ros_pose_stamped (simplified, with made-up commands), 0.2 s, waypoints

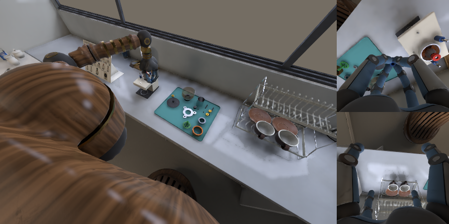R 365 -469 1303, 0 0 -100, 61 79 0, 195, tips 0 -110 179, 109 0 179, 0 109 179, -109 0 179. L 582 547 1094, 0 -1 -100, -19 98 -1, 11, tips 0 15 179, 15 0 178, 0 -16 178, -16 0 178. Base. Camera 93 42 1656, 47 33 -82, 57 -82 0
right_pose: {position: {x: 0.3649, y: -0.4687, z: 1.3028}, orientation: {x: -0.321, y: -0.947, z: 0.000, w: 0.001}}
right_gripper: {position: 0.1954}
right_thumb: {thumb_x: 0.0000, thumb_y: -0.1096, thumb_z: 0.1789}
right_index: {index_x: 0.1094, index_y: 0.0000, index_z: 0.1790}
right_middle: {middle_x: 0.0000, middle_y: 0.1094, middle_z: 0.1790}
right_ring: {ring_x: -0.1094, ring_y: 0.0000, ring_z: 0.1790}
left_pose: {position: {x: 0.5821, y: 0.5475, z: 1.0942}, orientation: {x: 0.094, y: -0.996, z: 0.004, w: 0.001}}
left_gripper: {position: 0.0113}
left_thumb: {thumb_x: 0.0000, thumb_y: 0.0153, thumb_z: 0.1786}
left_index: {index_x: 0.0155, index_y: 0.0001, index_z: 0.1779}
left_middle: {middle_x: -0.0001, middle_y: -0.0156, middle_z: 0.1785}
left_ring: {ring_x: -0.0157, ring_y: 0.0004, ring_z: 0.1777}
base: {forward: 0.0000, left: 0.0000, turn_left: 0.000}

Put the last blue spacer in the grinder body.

left_pose: {position: {x: 0.6064, y: 0.5862, z: 1.1145}, orientation: {x: 0.139, y: -0.990, z: -0.002, w: 0.000}}
left_gripper: {position: 0.0000}
left_thumb: {thumb_x: 0.0000, thumb_y: 0.0052, thumb_z: 0.1731}
left_index: {index_x: 0.0025, index_y: 0.0000, index_z: 0.1710}
left_middle: {middle_x: 0.0000, middle_y: -0.0011, middle_z: 0.1703}
left_ring: {ring_x: -0.0021, ring_y: 0.0000, ring_z: 0.1707}
